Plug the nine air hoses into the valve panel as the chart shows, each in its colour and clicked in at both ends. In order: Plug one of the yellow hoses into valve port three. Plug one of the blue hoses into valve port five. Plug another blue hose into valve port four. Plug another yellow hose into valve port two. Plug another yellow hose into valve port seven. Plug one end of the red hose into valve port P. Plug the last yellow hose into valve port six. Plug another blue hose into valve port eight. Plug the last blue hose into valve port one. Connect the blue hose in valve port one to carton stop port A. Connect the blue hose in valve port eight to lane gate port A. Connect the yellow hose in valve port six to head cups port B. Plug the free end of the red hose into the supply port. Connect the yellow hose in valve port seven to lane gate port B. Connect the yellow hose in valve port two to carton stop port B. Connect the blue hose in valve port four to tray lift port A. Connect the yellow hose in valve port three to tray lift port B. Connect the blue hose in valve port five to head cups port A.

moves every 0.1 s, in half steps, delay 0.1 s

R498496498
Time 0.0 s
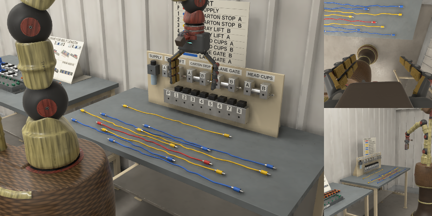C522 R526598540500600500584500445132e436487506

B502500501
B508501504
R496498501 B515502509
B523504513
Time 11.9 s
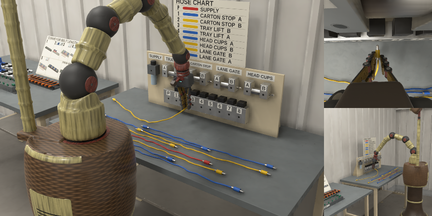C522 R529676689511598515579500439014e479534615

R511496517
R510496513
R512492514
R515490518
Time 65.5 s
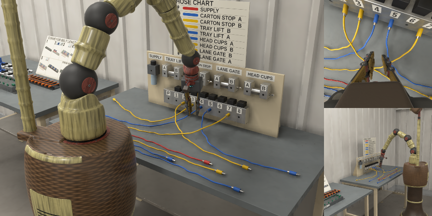C522 R532671658506598518595500469025e485520598

R378502525500462502500
R378502525498462502500
R379504527498462502500
R377504526500460502500
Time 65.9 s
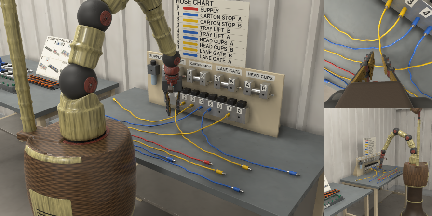C522 R508672663501598518600500495025e474517601

R379502527500460502500
R379502527500462502500
R381502527500462502500
R381504527500462502500
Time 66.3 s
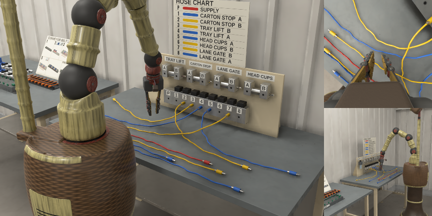C522 R484673669496598517598500522025e463516605

R381504527500462502500
R381502529500462502500
R381502529500460502500
R381502527500460502500
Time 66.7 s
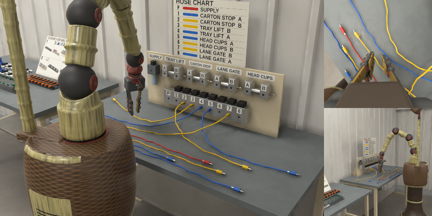C522 R460674674492599515588500547025e451517610

R380504525500460502500
R381502527500462502500
R383502527500462502500
R389504526500468502500
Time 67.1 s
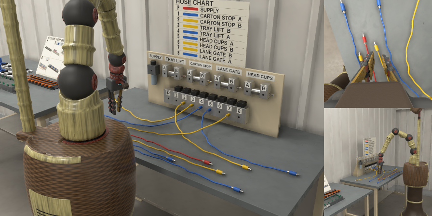C522 R436676680489599512573500569025e439518614

R401508524500476502500
R426512518502486502500
R453516511
R480510503
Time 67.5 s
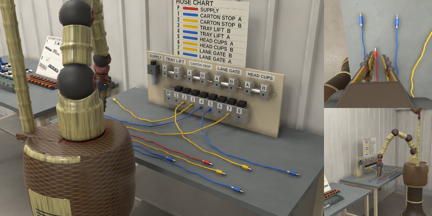C522 R417678684487599511562499579025e429522618

hold
hold
hold
hold
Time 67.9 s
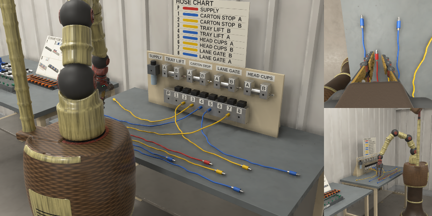C522 R416679684487598511562500579025e427523619

hold
hold
R503496495
hold
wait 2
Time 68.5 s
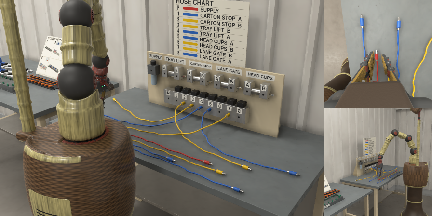C522 R416679684487598511562500579025e427523619

R507506491
R512516484
R517532477
R518542475
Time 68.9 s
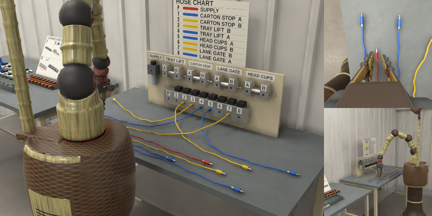C522 R417681683487598511562500579025e428524620

R513548480
R506542489500500500500
R501532496
R501524496
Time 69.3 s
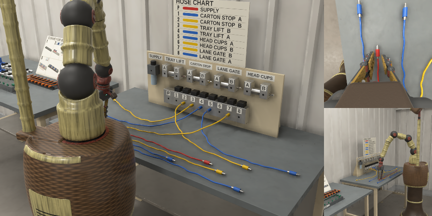C522 R420690680486598511562500579025e429530623

hold
hold
R502502498502500500475
hold
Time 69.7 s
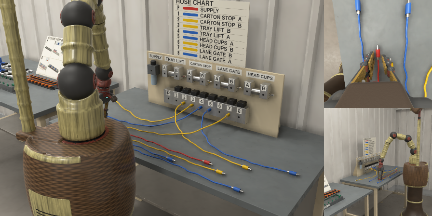C522 R420693680486599510562500579025e429532624

hold
hold
hold
hold
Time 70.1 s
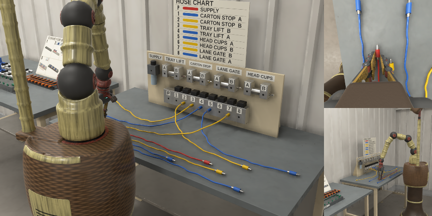C522 R419693679486599510562500578014e429532624

hold
hold
R504490499
R508470501
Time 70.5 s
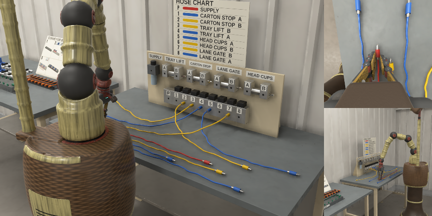C522 R419693680486599510562500579013e429532624

R523452504500508500500
R546446507500522500500
R562460506500532500500
R566472510500538500500
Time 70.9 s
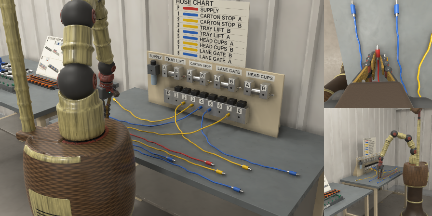C522 R425686681488598512569500572013e432527621

R567482512500540500500
R565484512500540500500
R565484512500540500500
R564482510500540500500
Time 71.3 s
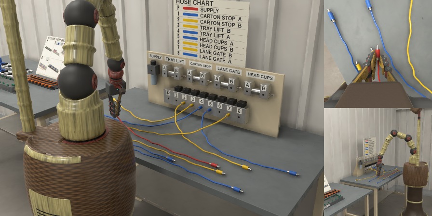C522 R439682684491598515586500551013e438524620

R567480512500540498500
R567482512500540498500
R567482512500540498500
R565484512502540500500
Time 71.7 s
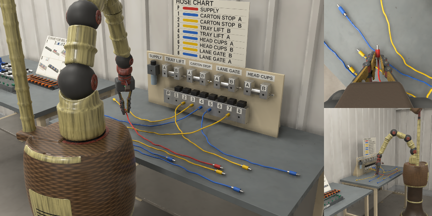C522 R450679687495598517596500529013e444523619

R565482514502540500500
R565484514500540500500
R565482516500540498500
R564482518500540498500
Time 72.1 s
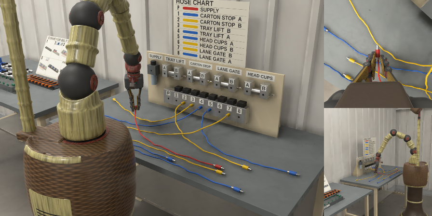C522 R465676690500598518600501498013e449522619

R564482520502540498500
R563482524502538498500
R561484527500538500500
R558486531500540500500
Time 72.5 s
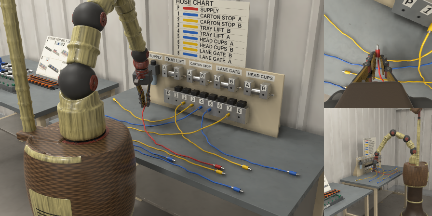C522 R477674695505598517596500471013e454523619

R554490536502540500500
R553500538502540498500
R552510546500534498500
R554516556500524498500
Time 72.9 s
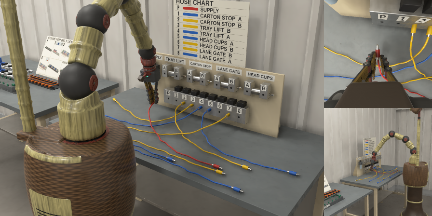C522 R488673703510598515584500446013e458528623

R547514555502514500500
R537508543
R524498523
R509496507
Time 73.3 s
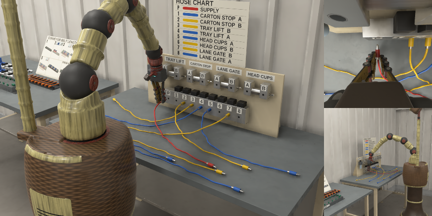C522 R497676714511598514579500439013e462537629

R502494500
hold
hold
R505498503
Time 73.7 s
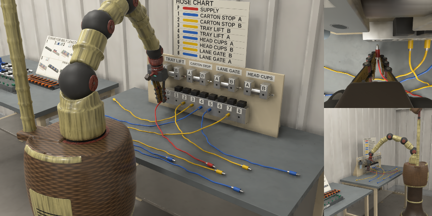C522 R497676714511598515579500439013e462538629

R509496507502500498500
R512494510
R512494510
R512494510
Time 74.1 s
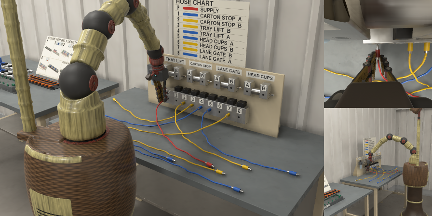C522 R499676716512598515579500439013e463539630

R514494514
R517492518
R517492518
R515492516
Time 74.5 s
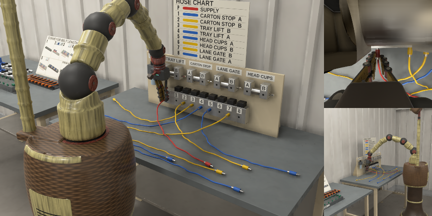C522 R500676718511598514579499439013e464541631

R517492520
hold
hold
R505494503
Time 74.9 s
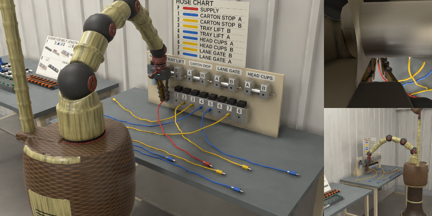C522 R501676719511599513579499439014e465544633

R499494496
R499494494
hold
R499494494502500500500
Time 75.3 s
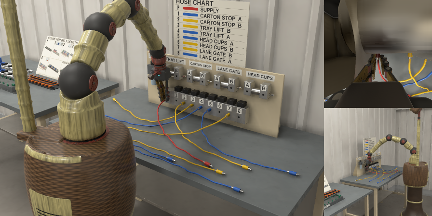C522 R501677719512598515579500439013e464542632

hold
hold
R499494496500500500511
hold
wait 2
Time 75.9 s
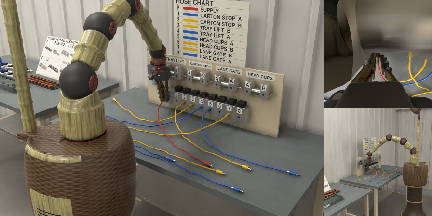C522 R501677719512598516579500439013e464541631

hold
hold
hold
R502498498
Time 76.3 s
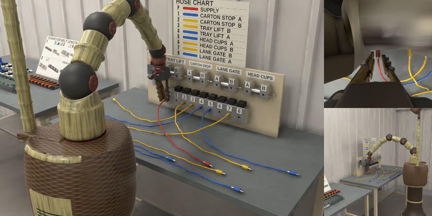C522 R501676719512598516579500439025e464541631

R496488490
R489472480
R481462454500502500500
R478462425500504500500
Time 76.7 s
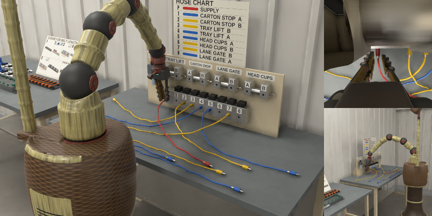C522 R500675718512598516579500439025e463539630

R490474400500510500500
R510486387500522500500
R528498386498530502500
R537504387498534502500
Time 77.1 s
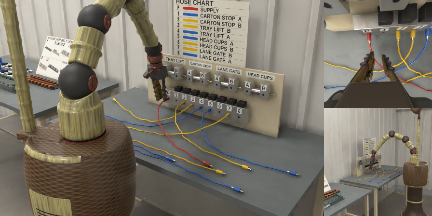C522 R498669700513598515574500433025e461527620

R541504388498536500500
R543502386498538500500
R543500386498538500500
R543502388498536500500
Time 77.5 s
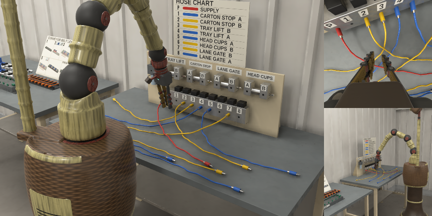C522 R506671678516598512556501417025e465521611

R545502390498536500500
R545504390498536500500
R547502389498538500500
R545504390498538500500
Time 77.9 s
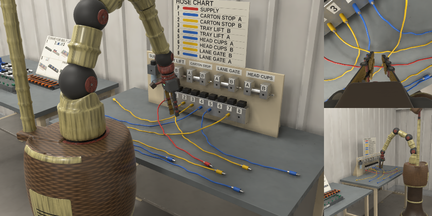C522 R514672656517598507534501406025e470517601

R545502390498536500500
R545502390498536498500
R547502391498536498500
R545502390498538500500
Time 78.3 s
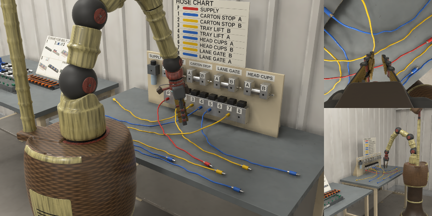C522 R524673634518598503509501400025e475515592

R545502390498536500500
R546502391498536500500
R547502391498536498500
R546502391498538498500
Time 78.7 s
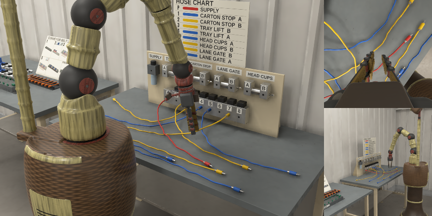C522 R533674612517599498484501401025e481514582

R545502390498538498500
R546502391498536500500
R546502391498536500500
R547500391498536500500
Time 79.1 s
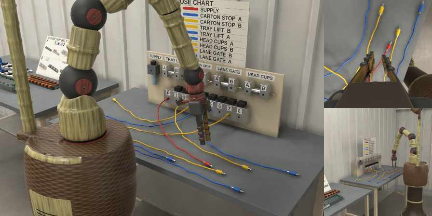C522 R543675590516599493459500409025e487515571

R544502394498532498500
R541506402498526498500
R532512422498516498500
R524514448
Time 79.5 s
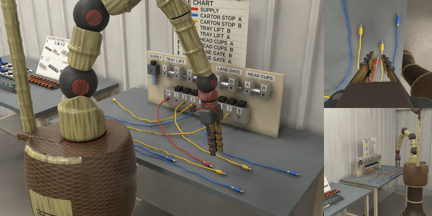C522 R551677570513599490440500420025e494517561

R512512472498502498500
R504504489
hold
hold
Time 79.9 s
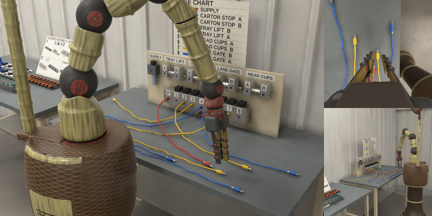C522 R555680562513599489437500422025e497520558

hold
hold
hold
R496496499
hold
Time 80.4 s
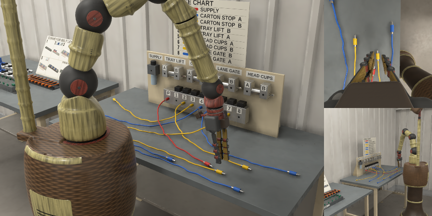C522 R555679562513598489437500422025e497520558

hold
R496498501
hold
hold
